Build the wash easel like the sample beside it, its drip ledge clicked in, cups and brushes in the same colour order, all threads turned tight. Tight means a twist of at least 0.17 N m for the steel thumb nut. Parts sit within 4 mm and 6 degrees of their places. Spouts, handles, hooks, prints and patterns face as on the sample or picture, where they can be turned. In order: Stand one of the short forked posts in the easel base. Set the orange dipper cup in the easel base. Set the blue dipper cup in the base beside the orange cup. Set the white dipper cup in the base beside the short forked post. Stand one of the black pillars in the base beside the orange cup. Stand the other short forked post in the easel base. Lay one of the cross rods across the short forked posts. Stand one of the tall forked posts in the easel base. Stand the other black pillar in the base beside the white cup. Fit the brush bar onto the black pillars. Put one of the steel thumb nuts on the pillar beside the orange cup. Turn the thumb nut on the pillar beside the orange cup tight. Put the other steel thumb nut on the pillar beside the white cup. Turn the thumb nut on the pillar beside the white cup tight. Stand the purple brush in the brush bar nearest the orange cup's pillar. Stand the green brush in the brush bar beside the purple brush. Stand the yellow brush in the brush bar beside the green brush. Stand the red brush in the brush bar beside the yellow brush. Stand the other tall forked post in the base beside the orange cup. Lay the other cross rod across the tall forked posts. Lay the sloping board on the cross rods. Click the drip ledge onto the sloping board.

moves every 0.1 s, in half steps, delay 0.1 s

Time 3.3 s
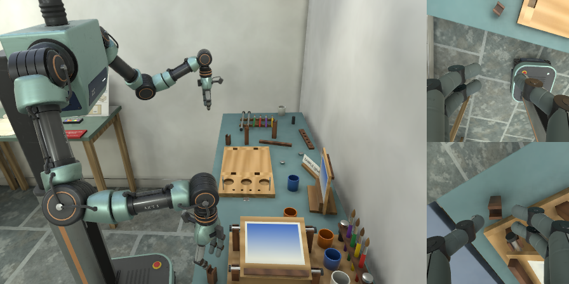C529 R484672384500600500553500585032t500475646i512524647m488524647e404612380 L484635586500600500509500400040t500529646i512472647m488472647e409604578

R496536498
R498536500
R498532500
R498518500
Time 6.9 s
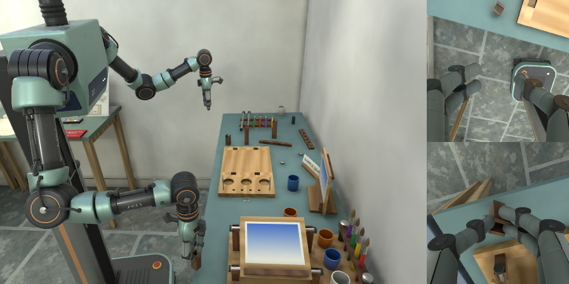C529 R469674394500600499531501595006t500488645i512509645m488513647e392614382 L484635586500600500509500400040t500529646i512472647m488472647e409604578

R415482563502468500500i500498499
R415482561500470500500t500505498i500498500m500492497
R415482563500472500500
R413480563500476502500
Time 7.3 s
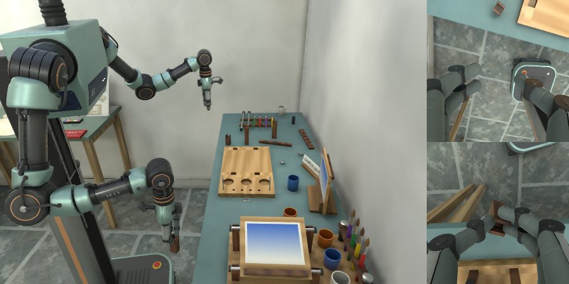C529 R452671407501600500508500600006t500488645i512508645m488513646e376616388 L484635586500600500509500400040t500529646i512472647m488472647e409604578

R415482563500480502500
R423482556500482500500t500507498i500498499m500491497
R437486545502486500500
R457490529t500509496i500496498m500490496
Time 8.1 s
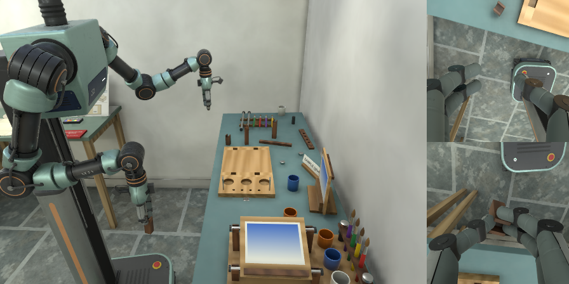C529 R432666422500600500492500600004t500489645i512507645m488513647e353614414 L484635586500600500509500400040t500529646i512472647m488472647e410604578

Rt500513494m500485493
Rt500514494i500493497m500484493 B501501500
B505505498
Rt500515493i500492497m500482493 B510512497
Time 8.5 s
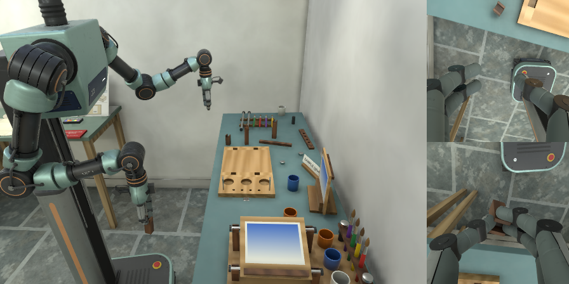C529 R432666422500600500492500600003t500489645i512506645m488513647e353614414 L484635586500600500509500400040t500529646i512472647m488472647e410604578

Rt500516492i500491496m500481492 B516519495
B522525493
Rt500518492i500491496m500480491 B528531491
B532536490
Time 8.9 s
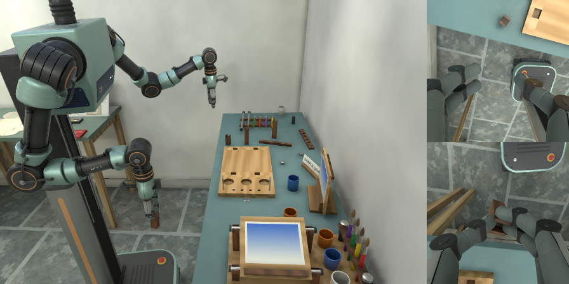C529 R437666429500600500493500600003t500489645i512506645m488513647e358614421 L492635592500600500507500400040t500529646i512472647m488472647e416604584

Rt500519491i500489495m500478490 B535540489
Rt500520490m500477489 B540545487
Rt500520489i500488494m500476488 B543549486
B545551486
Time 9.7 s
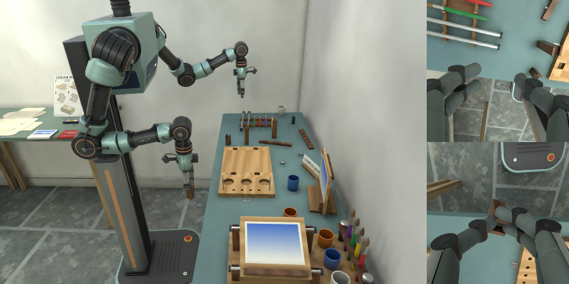C529 R466666466500600500501500600002t500490645i512505644m488513647e385614462 L533635624500600500499500400040t500529646i512472647m488472647e455604620

B549555485
B548554485
B546552485
B544549486
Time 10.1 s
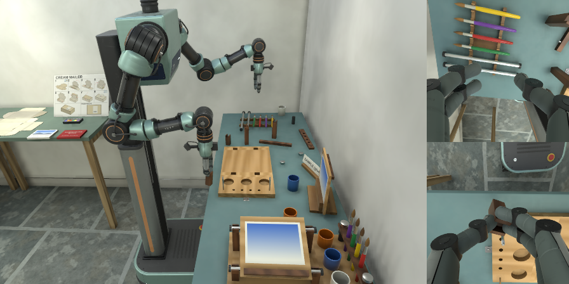C529 R484666485500600500506500600001t500490645i512505644m488513647e402614486 L558635641500600500495500400040t500529646i512472647m488472647e480604641

B541546487
B537542488
B533538489
B528532491
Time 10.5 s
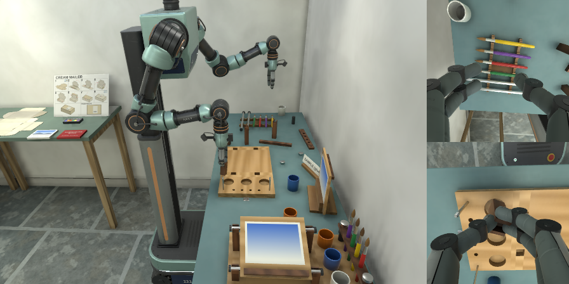C529 R499666501500600500509500600001t500490645i512505644m488513647e418614505 L579635653500600500491500400040t500529646i512472647m488472647e502604657

B523526493
Ri500485492m500472485 B518521494
B512514496
B506507498
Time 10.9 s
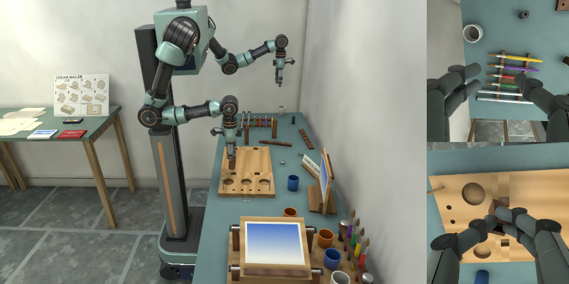C529 R508666509499600500511500599001t500490645i512505644m488513647e428614516 L590635660500600500489500401040t500529646i512472647m488472647e515604666

hold
hold
hold
hold
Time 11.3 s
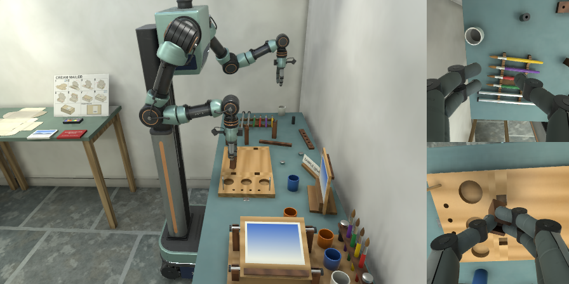C529 R508666510500600500511500599001t500490645i512505644m488513647e429614517 L591635660500600500489500401040t500529646i512472647m488472647e517604667

hold
R509514509
R515530515
R513538513
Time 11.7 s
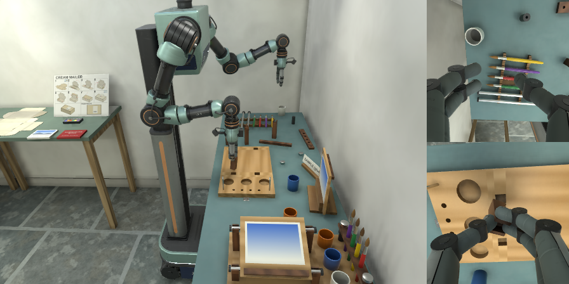C529 R509668511499600500511500599001t500490645i512505644m488513647e430614519 L591635661500600500489500401040t500529646i512472647m488472647e517604667

R505536506
R500522500
R498508498
hold
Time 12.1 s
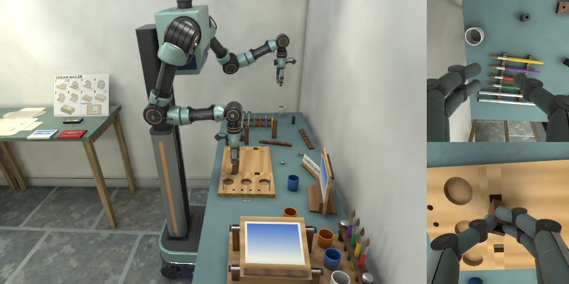C529 R511674512499600500511500599001t500490645i512505644m488513647e432615523 L591635661500600500489500401040t500529646i512472647m488472647e517604667

hold
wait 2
R496498496i500486493m500471484
hold
hold
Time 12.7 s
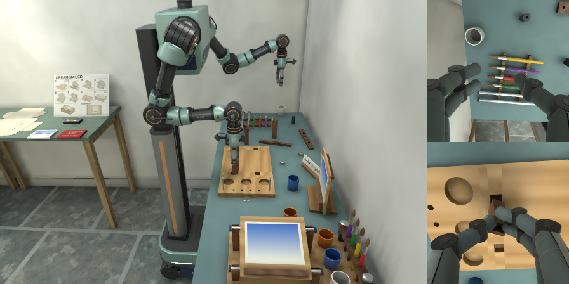C529 R511675512500600500511500599001t500490645i512505644m488513647e432615522 L591635661500600500489500401040t500529646i512472647m488472647e517604667

hold
R496498498502490498500
R494498497504480496500
R492498497507470493500
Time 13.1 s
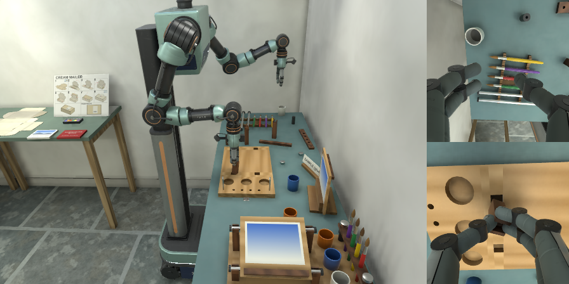C529 R510674512500600501507499600001t500490645i512505644m488513647e431615522 L591635661500600500489500401040t500529646i512472647m488472647e517604667

R492498495509466493500
R490498495509464493500
R490498495509466493500
R492498495507470493500
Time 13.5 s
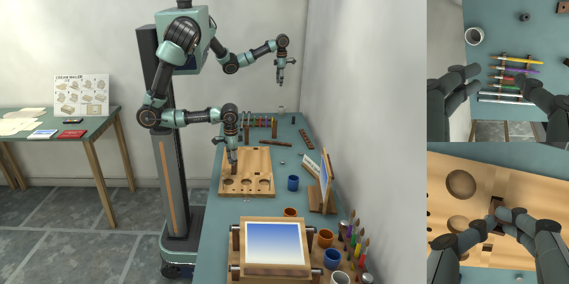C529 R509674511504600507483494598001t500490645i512505644m488513647e428613513 L591635661500600500489500401040t500529646i512472647m488472647e517604667

R492498497506476495500
R496498498504486498500
Rt500522488m500471483
hold
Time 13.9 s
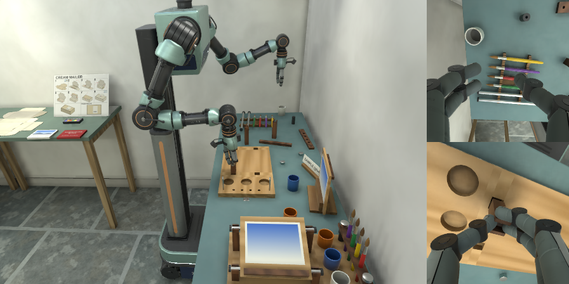C529 R508674511505599511469491595001t500490645i512505644m488513647e425611506 L591635661500600500489500401040t500529646i512472647m488472647e517604667

hold
R498502500498500500500
R496506500
R496508500
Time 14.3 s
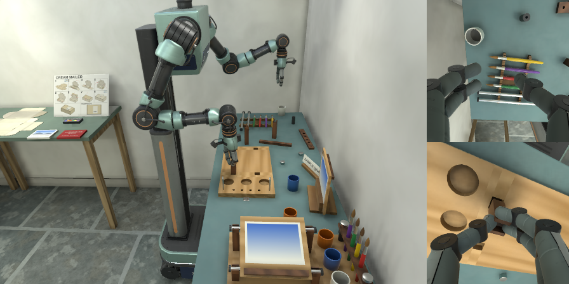C529 R508674511505599511469491595001t500490645i512505644m488513647e426611506 L591635661500600500489500401040t500529646i512472647m488472647e517604667

R498508498
R498508498
R498508500
R498508500
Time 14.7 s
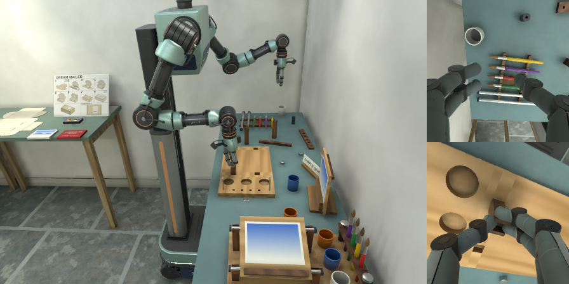C529 R508676511505599510469492595001t500490645i512505644m488513647e426612507 L591635661500600500489500401040t500529646i512472647m488472647e517604667

hold
hold
hold
R498510500
R498514500
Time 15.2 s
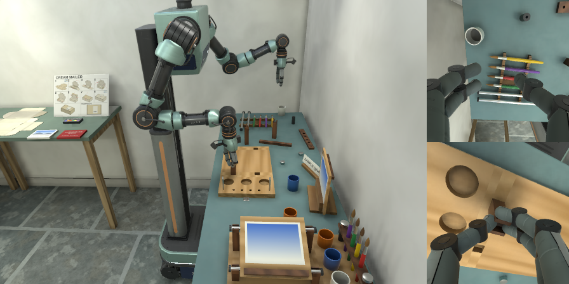C529 R508676511505599510469492595001t500490645i512505644m488513647e426612507 L591635661500600500489500401040t500529646i512472647m488472647e517604667

hold
Rt500525485i500485492m500476488
hold
hold
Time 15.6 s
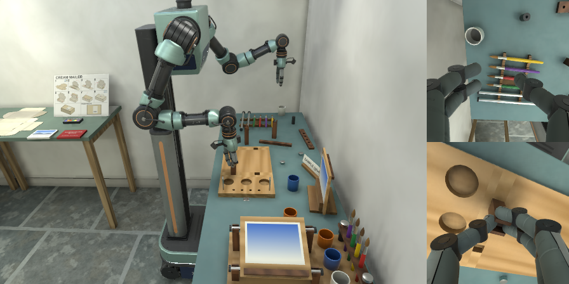C529 R508676511506599510469492595001t500491645i512505644m488513647e426612507 L591635661500600500489500401040t500529646i512472647m488472647e517604667

R498506498
R498498498
R498490498
R498486500
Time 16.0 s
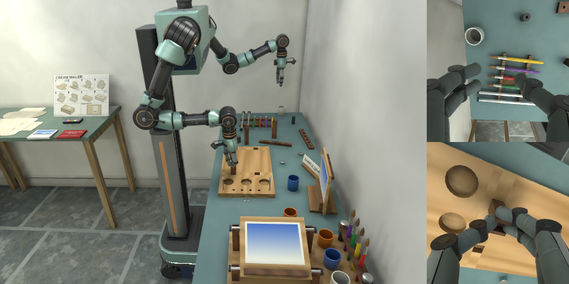C529 R508676511505599510469492595001t500491644i512505645m488514648e426612507 L591635661500600500489500401040t500529646i512472647m488472647e517604667

R498486500
R496492500
hold
hold
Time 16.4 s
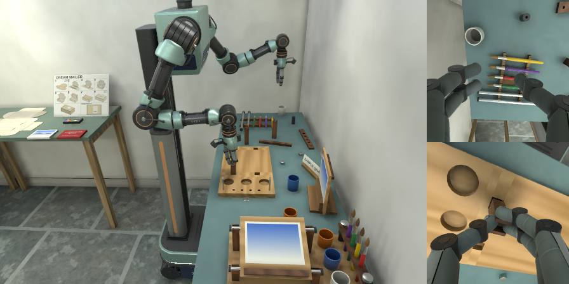C529 R508674511505599510469492595001t500491644i512505645m488514647e425612507 L591635661500600500489500401040t500529646i512472647m488472647e517604667

R498502498502502498500
R498504496504502498500
hold
hold
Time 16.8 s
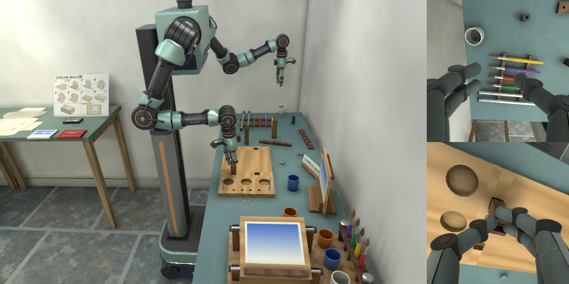C529 R508675510506599512470490595001t500491644i512505645m488514647e425611505 L591635661500600500489500401040t500529646i512472647m488472647e517604667

R498502500
R498506500
R498510500
R498510500
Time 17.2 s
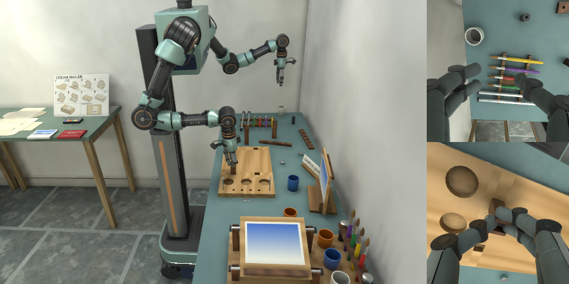C529 R508676510506599512470490595001t500491644i512505645m488514647e425611504 L591635661500600500489500401040t500529646i512472647m488472647e517604667

hold
hold
hold
R498510498
R498512498
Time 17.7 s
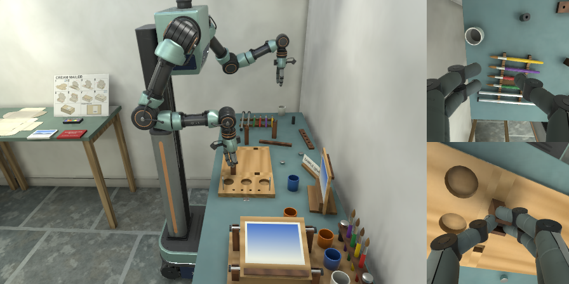C529 R508676511506599512470490595001t500491644i512505644m488514647e425611505 L591635661500600500489500401040t500529646i512472647m488472647e517604667

hold
hold
R498522498
R498530498
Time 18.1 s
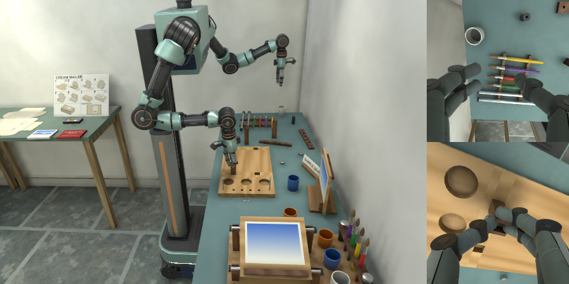C529 R508676511507599512470490595001t500491644i512505644m488514647e425611504 L591635661500600500489500401040t500529646i512472647m488472647e517604667

R498528498
hold
R498520498
hold
R498520498t500526484i500481490m500472486
R498528498t500528482i500479489m500470485
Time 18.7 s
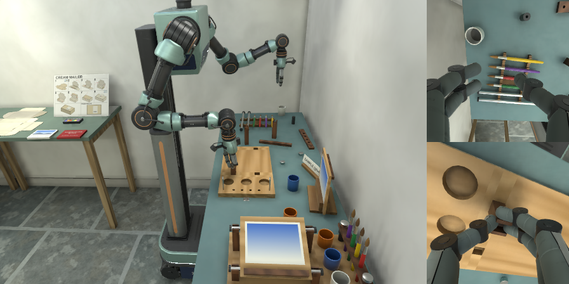C529 R508678511507599512470490595001t500492644i512506644m488514647e425611505 L591635661500600500489500401040t500529646i512472647m488472647e517604667

R498536498
hold
R498526498t500529482
hold
